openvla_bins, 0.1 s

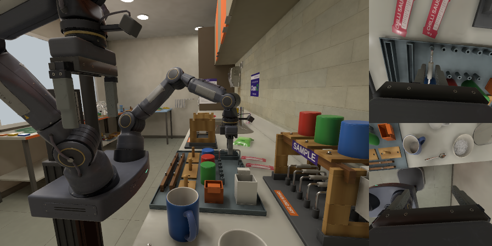R -165 -15 322, 3 98 18, -13 18 -98, 110. L 204 125 783, 3 98 18, -13 18 -97, 24. Base. Camera 341, -3 -98 -18

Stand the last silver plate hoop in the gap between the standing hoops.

128 128 128 128 128 128 255 128 128 128 128 128 128 0 128 128 128
